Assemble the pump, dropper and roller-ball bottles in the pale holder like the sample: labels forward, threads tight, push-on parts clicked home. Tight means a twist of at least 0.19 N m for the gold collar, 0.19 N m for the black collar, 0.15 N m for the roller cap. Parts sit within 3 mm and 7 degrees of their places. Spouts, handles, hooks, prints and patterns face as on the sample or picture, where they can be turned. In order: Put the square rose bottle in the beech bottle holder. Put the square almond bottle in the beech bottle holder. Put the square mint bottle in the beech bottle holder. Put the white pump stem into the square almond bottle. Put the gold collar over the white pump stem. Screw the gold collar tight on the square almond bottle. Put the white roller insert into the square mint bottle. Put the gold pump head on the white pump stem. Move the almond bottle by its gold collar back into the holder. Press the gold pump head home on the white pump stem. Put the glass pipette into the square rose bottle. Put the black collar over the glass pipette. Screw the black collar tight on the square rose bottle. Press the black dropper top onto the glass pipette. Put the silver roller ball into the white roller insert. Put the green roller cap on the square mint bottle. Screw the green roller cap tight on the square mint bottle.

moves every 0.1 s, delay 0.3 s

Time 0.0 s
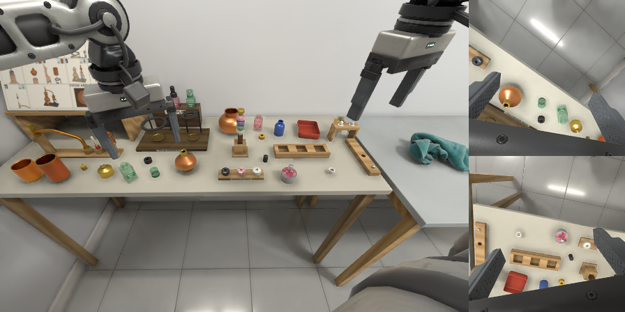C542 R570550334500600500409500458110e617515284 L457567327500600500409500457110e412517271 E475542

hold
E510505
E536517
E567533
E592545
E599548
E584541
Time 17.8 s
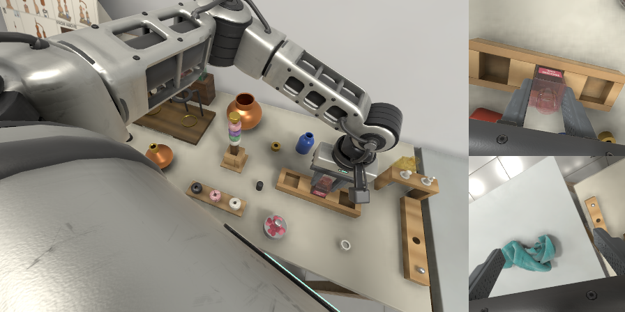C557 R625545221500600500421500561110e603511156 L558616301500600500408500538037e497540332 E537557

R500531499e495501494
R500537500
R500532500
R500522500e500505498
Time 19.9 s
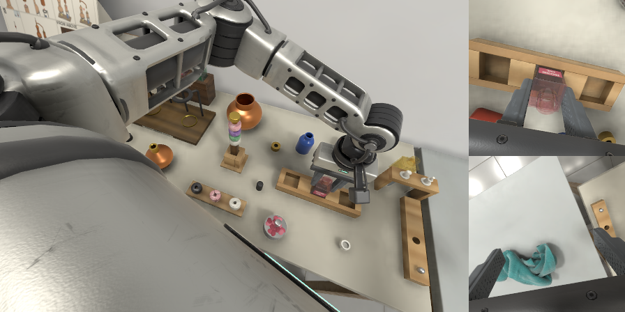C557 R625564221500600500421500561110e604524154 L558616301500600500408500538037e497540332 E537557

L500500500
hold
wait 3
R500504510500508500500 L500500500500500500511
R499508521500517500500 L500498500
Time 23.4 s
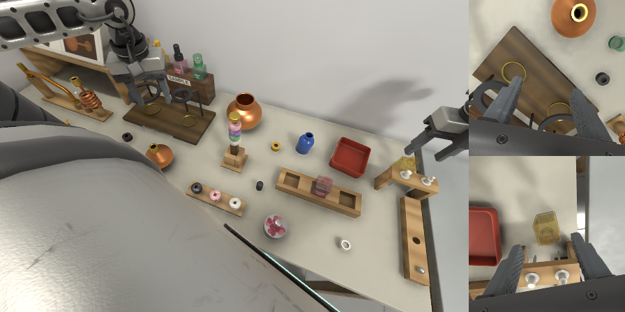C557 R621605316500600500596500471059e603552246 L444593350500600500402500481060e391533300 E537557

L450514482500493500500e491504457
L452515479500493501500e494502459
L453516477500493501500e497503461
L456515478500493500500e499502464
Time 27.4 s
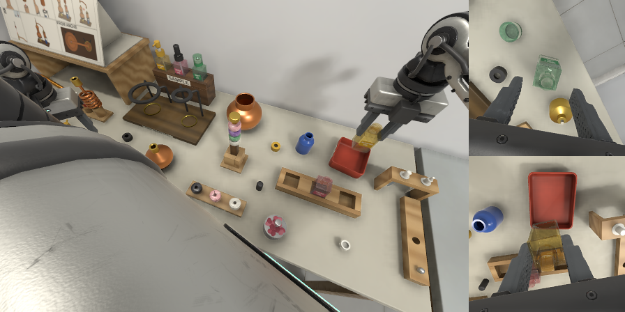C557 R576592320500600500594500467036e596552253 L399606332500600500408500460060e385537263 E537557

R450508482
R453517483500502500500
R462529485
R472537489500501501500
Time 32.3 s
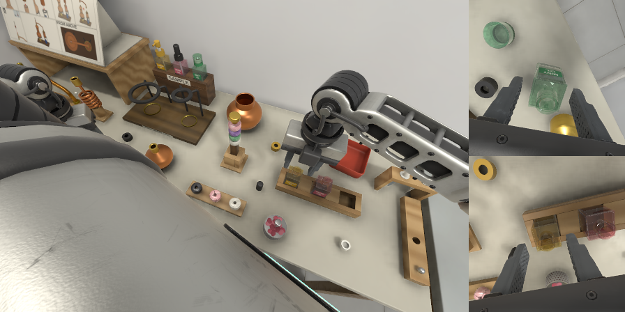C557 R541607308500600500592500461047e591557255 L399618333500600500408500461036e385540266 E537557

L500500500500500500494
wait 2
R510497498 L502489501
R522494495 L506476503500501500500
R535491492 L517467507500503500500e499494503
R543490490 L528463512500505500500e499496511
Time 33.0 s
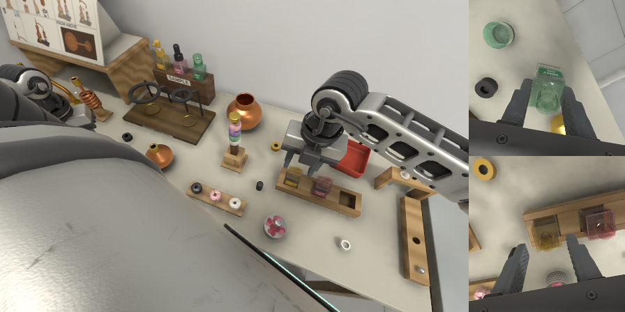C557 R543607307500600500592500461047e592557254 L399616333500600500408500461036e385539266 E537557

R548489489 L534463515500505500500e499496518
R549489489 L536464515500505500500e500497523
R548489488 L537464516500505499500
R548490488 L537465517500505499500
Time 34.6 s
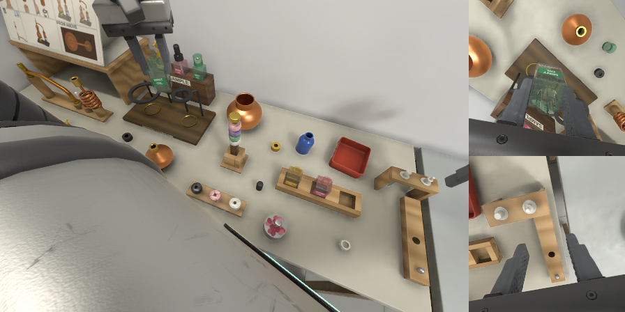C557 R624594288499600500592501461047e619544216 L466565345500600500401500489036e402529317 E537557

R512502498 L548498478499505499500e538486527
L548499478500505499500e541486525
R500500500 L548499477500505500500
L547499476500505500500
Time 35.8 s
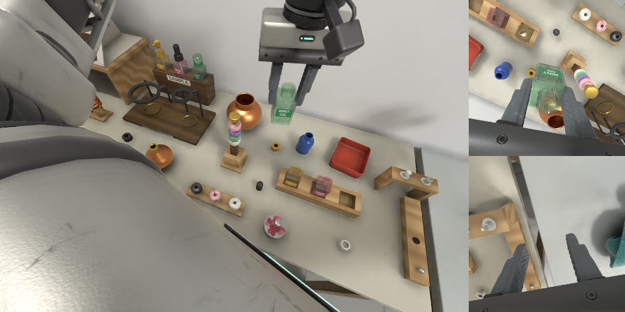C557 R636596285500600500592500461047e619544215 L530562315500600500401500512036e463516342 E537557

L547506477500505499500
L546511478501505499500
L543519479501505499500
L540527481500505499500
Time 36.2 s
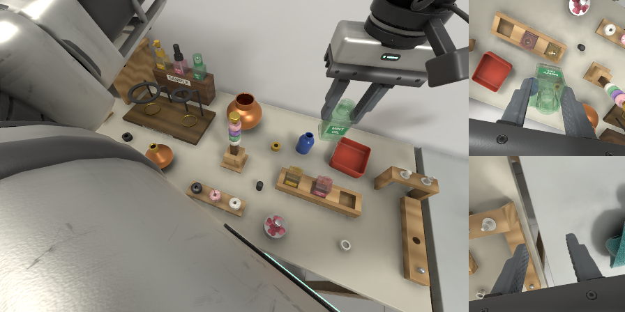C557 R636596285500600500592500461047e619544215 L553564303500600500402500521036e486515336 E537557

L534536485500506500500
L527543488500506500500
L519548491500505499500
L512551495500505499500
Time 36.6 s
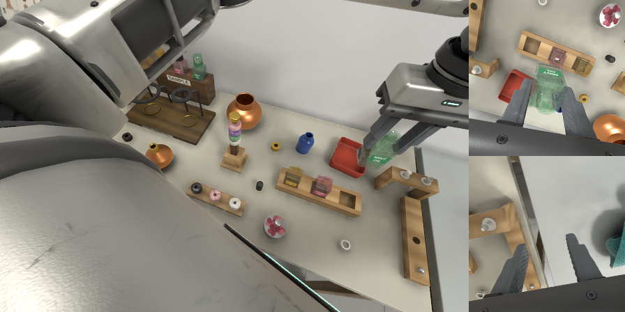C557 R636596285500600500592500461047e619544215 L568574296499600500404499528036e504521327 E537557

L506552498500505499500
L502549500500505500500
L500537500500504500500
L500524500
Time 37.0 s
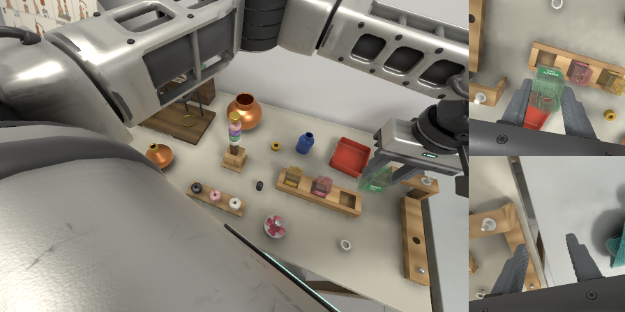C557 R636596285500600500592500461047e619544214 L574596293500600500406500535036e509532323 E537557

L500513501
L500506500500501500500
L500502500
hold
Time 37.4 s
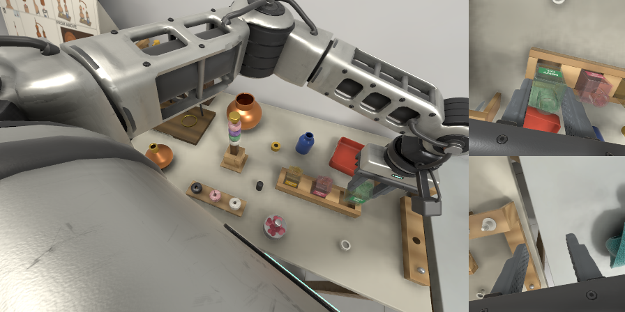C557 R636596285500600500592500461047e619544214 L574609293500600500408500538036e510539322 E537557

hold
hold
L500501501500500499500
L500503501501500496500
L499505500502500494500
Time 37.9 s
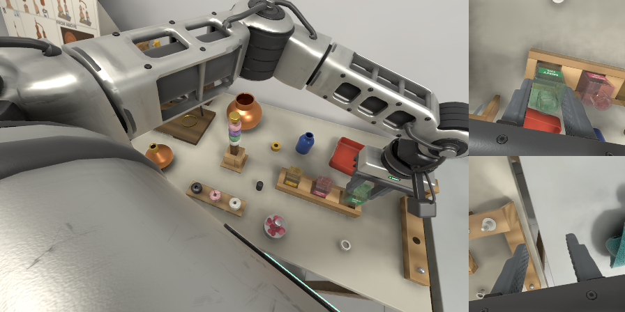C557 R636596285500600500592500461047e619544214 L574609293500600500408500539036e510539322 E537557

L499505500502500496500
L499503500
L499502499
L497501498
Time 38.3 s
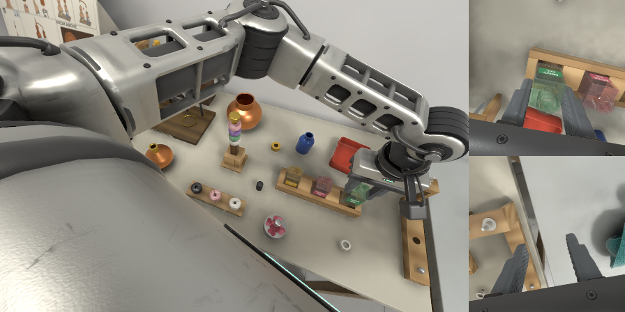C557 R636596285500600500592500461047e619544214 L574611293506600503408505539036e508539324 E537557

L497501499
L499502500499500502500
L501503500498500504500
L502504500498500504500
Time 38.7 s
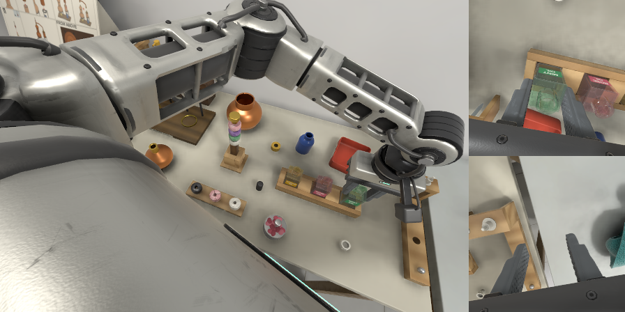C557 R636596285500600500592500461047e619544214 L573612293506600503408505539036e508540324 E537557

L502504501499500503500
L502504501499500502500
L501505500
L500505500
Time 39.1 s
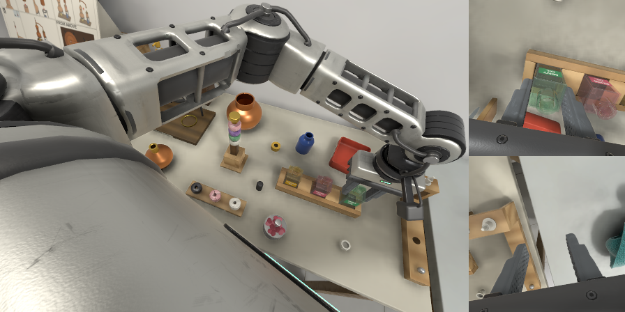C557 R636596285500600500592500461047e619544214 L574613293501600500408501539036e510541322 E537557

L500505500
L500505500
L500504500
hold
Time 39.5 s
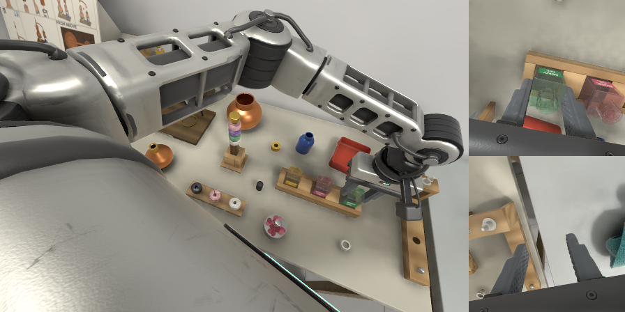C557 R636596285500600500592500461047e619544214 L574616293500600500408500539036e510543321 E537557

hold
L500502500500500500510
hold
hold
hold
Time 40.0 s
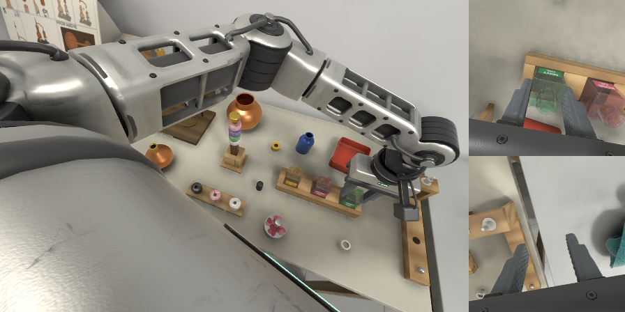C557 R636596285500600500592500461047e619544215 L574616293500600500408500539036e510543321 E537557

L500496501
L500486501
R499500501500498500500 L499476502
R494499504500491500500 L492469509
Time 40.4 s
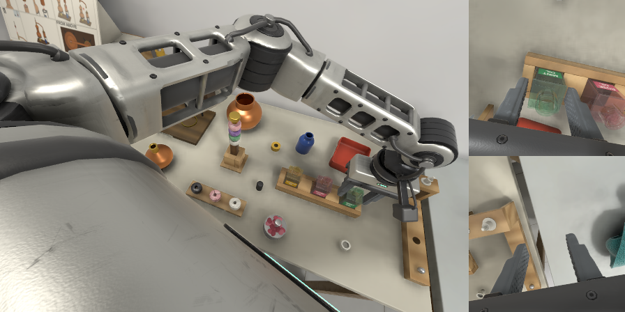C557 R636596285500600500592500461047e619544214 L574616293500600500408500539046e510543321 E537557

R489499509500482500487 L484467520
R484500514500472500500 L476475531
R481501517500465500500 L470486538e467487524
R480501518500462500500 L467491540
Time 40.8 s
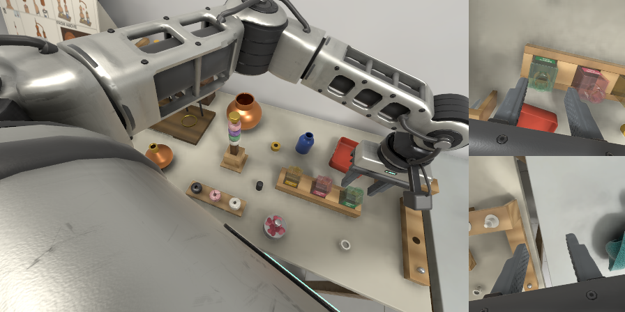C557 R632596287500600500598500480034e619544216 L570602300501600500408501539046e506536326 E537557

R480503517500462500500 L467491541
R480506517500463500500 L467492541
R481508516500465500500 L468492541
R486507512500472500500 L467492541
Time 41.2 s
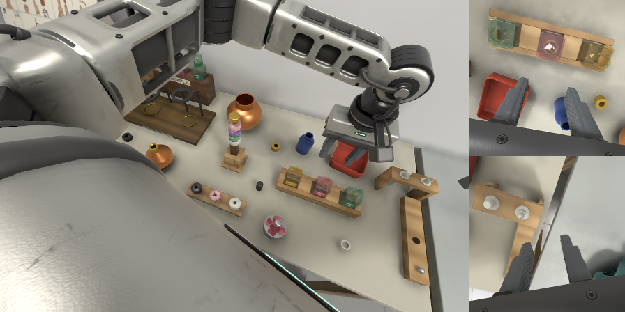C557 R625596294500600500596500529034e617544223 L557599315501600500408501539046e489531337 E537557

R491506507500481500500 L467492541
R496503503500491500500 L467494541
R499501501 L467496541
L467498542
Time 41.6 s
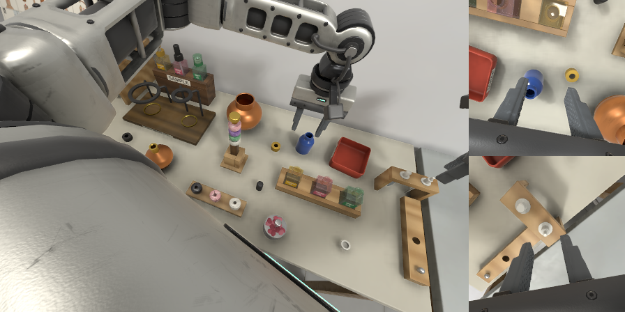C557 R618599299500600500576500566034e615545228 L543595333501600500408501539046e472529342 E537557

L467500542
L467502541e474499499
L470504538e480499499
L477504530e487501499
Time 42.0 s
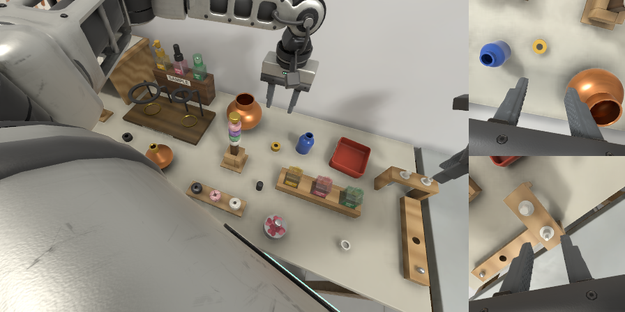C557 R618600300500600500574500567034e615545228 L527594354501600499408501539046e457529343 E537557

L484504519e491501499
L492502509
L498500503
hold
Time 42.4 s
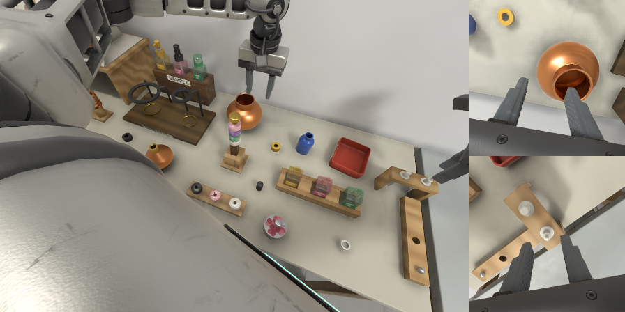C557 R618600300500600500574500567034e615545228 L518596364500600499408501539046e450529343 E537557

hold
hold
R500502500
R500508500
R500514500
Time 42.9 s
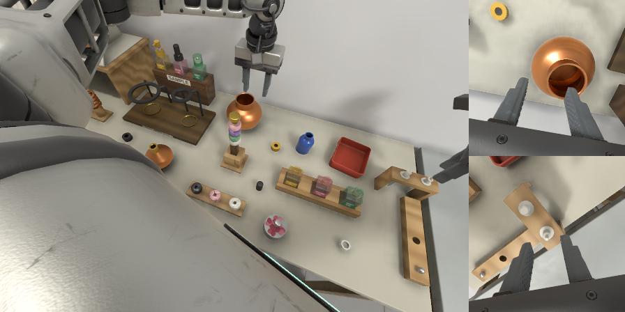C557 R618599300500600500574500567034e615545228 L518596365500600500408501539046e450529343 E537557

R500518500
R500519500
R500515500
R500508500
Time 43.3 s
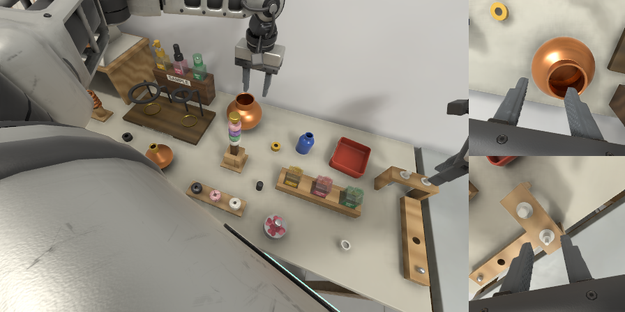C557 R618605300500600500574500567034e615547228 L518596365500600500408500539046e450529343 E537557

R500503500
hold
hold
R500500500500500500474
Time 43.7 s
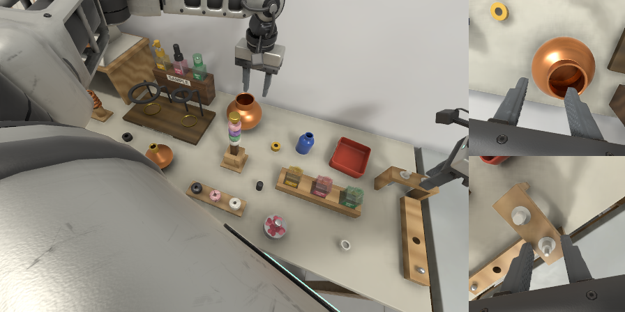C557 R618609300500600500574500567034e614549228 L518596365500600500408500539046e450529343 E537557

hold
hold
hold
hold
R500500500500500500497
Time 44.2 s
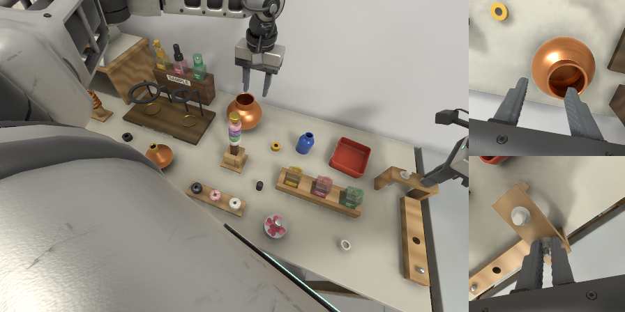C557 R618609300500600500574500567011e614549228 L518596365500600500408500539046e450529343 E537557

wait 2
R500489500
R500478500
R500471500
R500468500
R500466500
R498467500
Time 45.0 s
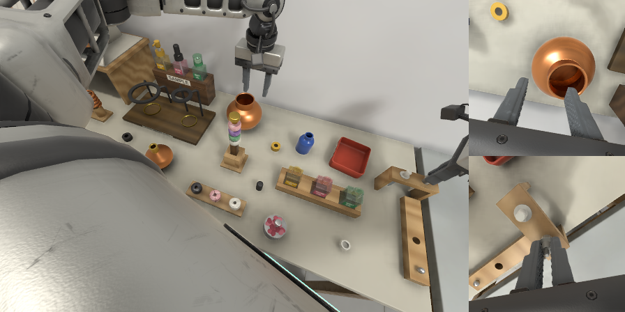C557 R618601300500600500574500567011e615545228 L518596365500600500408501539046e450529343 E537557

R488469501
R475473503
R462481504
R453489505
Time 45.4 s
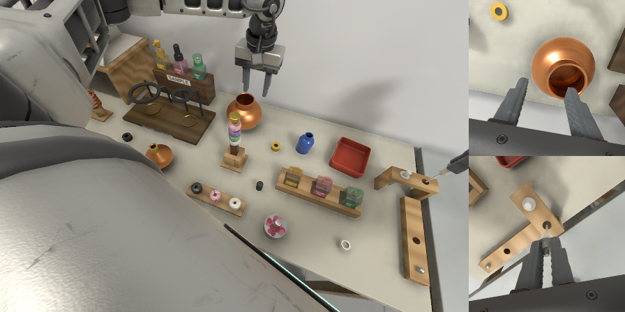C557 R616587300500600500574500567011e616540228 L518596365500600500408500539046e450529343 E537557

R449496505
R449499505
R449502504
R449503504
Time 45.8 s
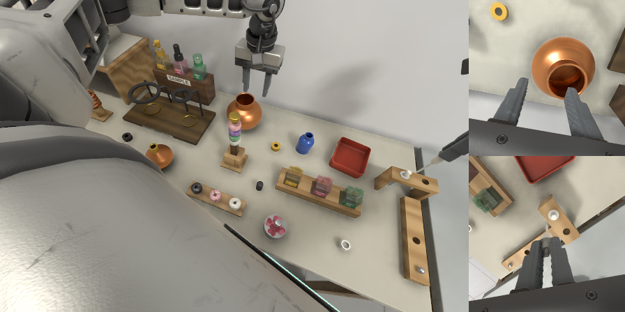C557 R600581302500600500574500567011e614538233 L518596365500600500408500539046e450529343 E537557

R449505505
R450506505
R450506505
R450506505
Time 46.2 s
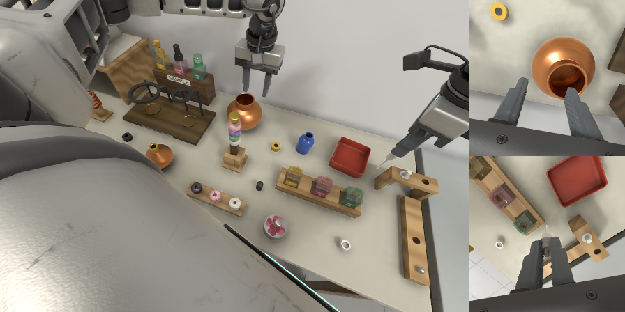C557 R578582304500600500574500567011e609540242 L518596365500600500408500539046e450529343 E537557

R450507505
R453508504
R465506503
R479504502
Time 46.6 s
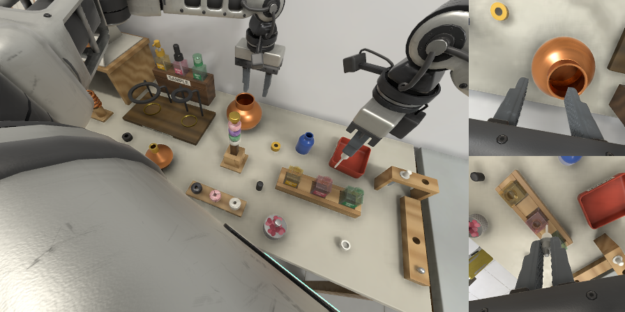C557 R553585306500600499574500567011e599542253 L518596365500600500408500539046e450529343 E537557

R489502501
R494501501
hold
R499500500
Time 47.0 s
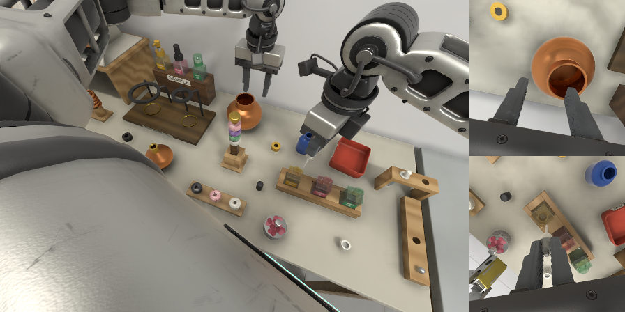C557 R542587307500600499574500567011e593543258 L518596365500600500408500539046e450529343 E537557

hold
hold
hold
R500508500
R501517500
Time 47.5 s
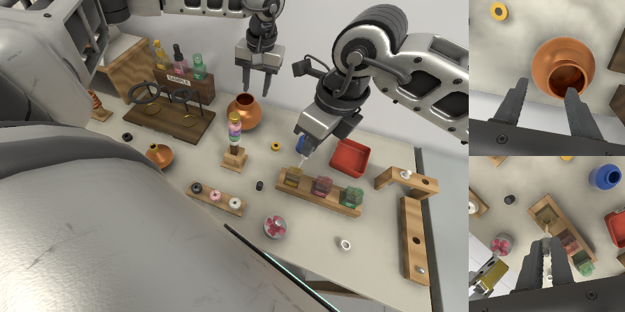C557 R541587308500600499574500567011e593543259 L518596365500600500408501539046e450529343 E537557

R501525500
R500528500501500500500
R499522500
R500514499
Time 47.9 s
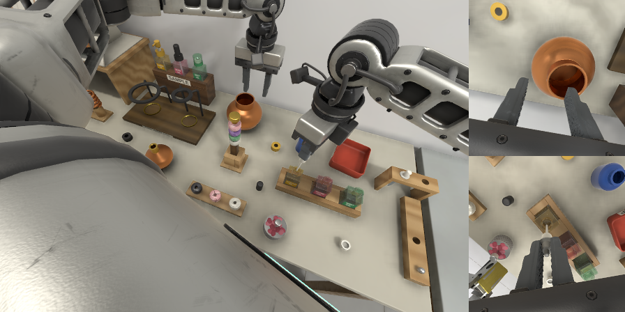C557 R541594308500600499574500567011e593547258 L518596365500600500408500539046e450529343 E537557

R501507500
R500502500
hold
hold
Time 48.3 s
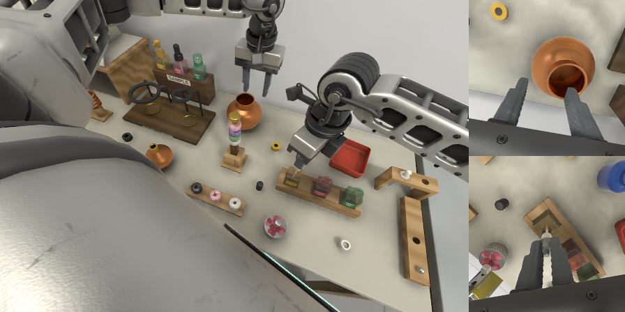C557 R541601307500600500574500567011e593550257 L518596365500600500408500539046e450529343 E537557

hold
R500500500
R500501500
R500502500
R500504500
R500506500
R500506500
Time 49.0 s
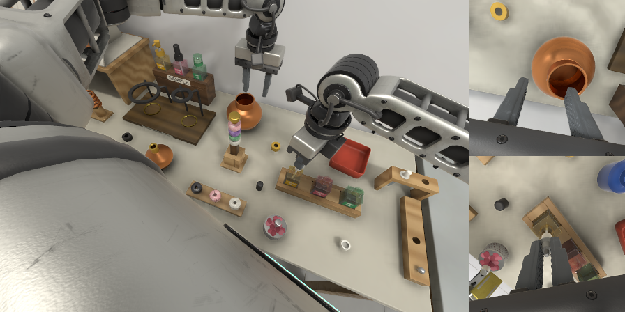C557 R541601307500600500574500567011e593550257 L518596365500600500408501539046e450529343 E537557

R500505500
R500505500
R500506500
R500506500
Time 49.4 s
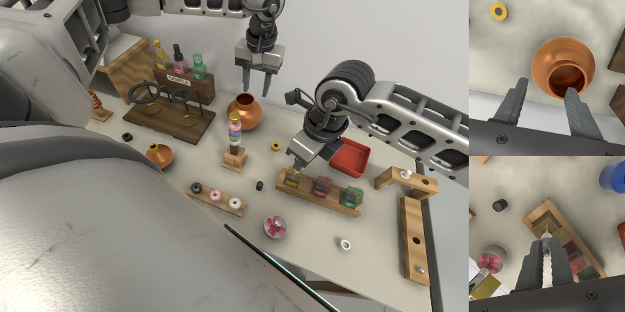C557 R541603307500600500574500567011e592551257 L518596365500600500408500539046e450529343 E537557

R500506500
R500506500
R500505500
R500503500
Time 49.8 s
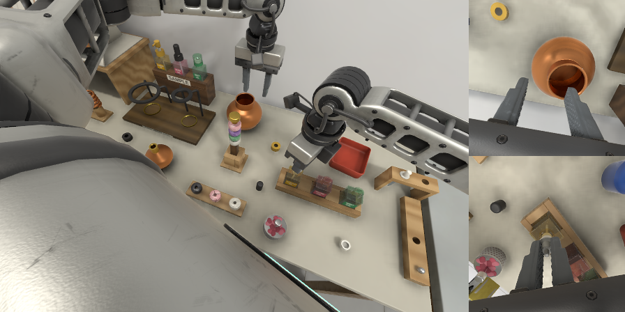C557 R541606307500600500574500567011e592552256 L518596365500600500408501539046e450529343 E537557

hold
hold
R500501500500500500511
hold
R500501500
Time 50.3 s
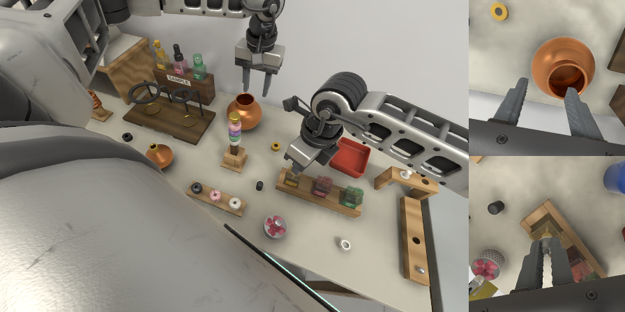C557 R541607308500600500574500567011e592553256 L518596365500600500408500539046e450529343 E537557

hold
R500496500
R500486500
R504476497 L501501498500497500500
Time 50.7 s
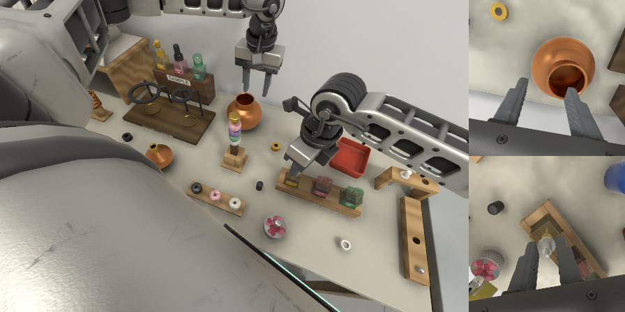C557 R541608307500600500574500567022e592553256 L518596365500600500408500539046e450529343 E537557

R514472488 L505505492500490500500
R524474479 L510510485500482500500
R532482472 L514515479500473500500
R536490468 L516519476500467500504
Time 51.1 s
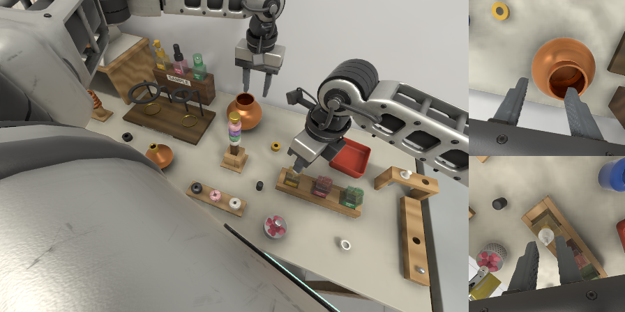C557 R545598304500600501574499567022e596549255 L519597363500600500404501529046e451530343 E537557

R537494466 L517521474500465500500
R537496466 L518522474500465500500
R538498466 L517523474500464500500
R538500466 L516524476500464500500
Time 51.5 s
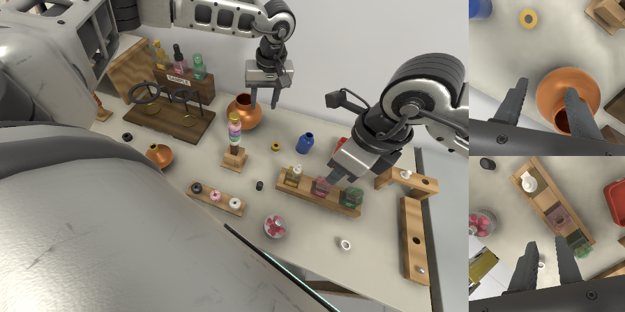C557 R560593290500600501574499567022e609546240 L526606352500600500402500481050e456533343 E537557

R537501466 L515525477500465500500
R537503467 L513524480500468500500e516509498
R537505467 L509518486500476500500e512507498
R533507470 L506511492500485499500
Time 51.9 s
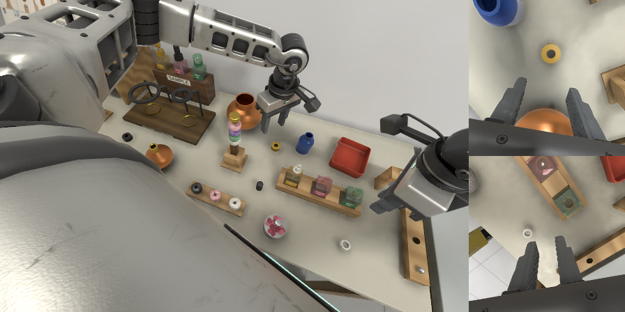C557 R575593277500600501574500567022e618545219 L532615343500600500421500439050e463539342 E537557

R524506478 L502506496500493499500
R515504487
R507502495 L500499501500500500500
L500499501
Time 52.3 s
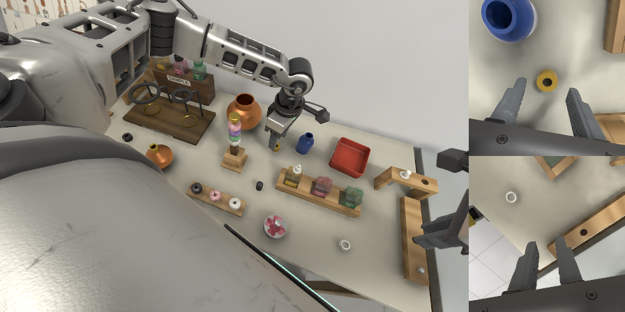C557 R588595264500600501574500567022e621543199 L535621339500600500439500421050e467542342 E537557

R500500500499500500500
hold
hold
L500510500
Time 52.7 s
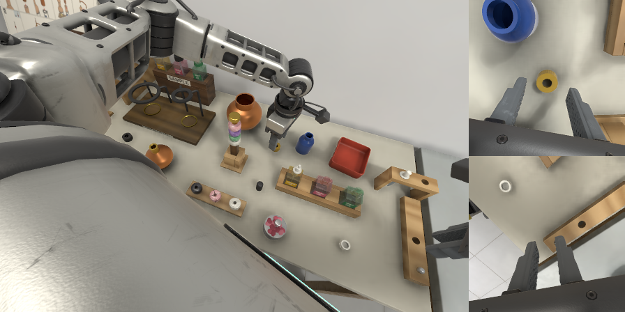C557 R590596263500600500574500567022e621543197 L535621339500600500439500421050e467542342 E537557

L500519500
L499519500
L499512500
L500506500
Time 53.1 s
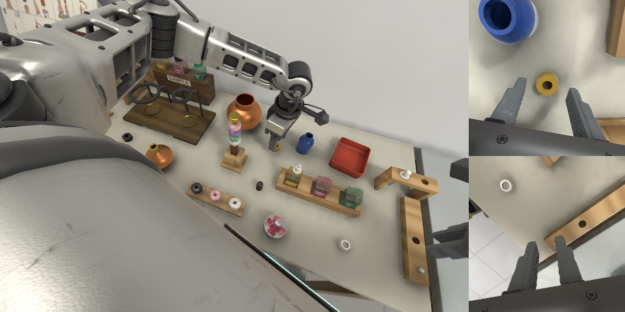C557 R590596263500600500574500567022e621543197 L535626339500600500439500421050e468544341 E537557

hold
hold
L500500500500500500472
hold
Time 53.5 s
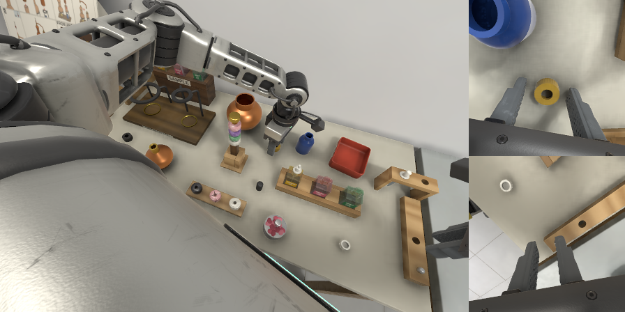C557 R590596263500600500574500567022e621543197 L535628339500600500439500421050e468545341 E537557

hold
hold
hold
hold
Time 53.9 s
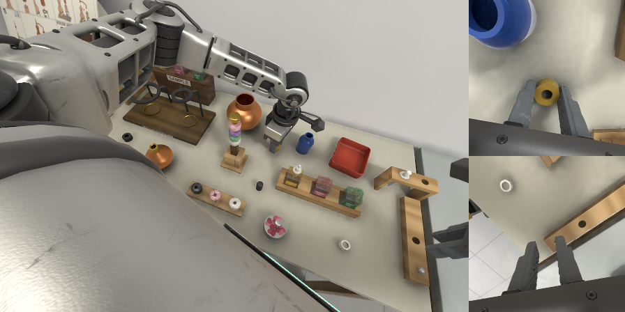C557 R590596263500600500574500567022e621543198 L535628339500600500439500421028e468545341 E537557

L500490500500498500500
L500480499500494500500
L501472495500483500500
L502467490500472500500
L503465485500468500500
L503466482500467500500
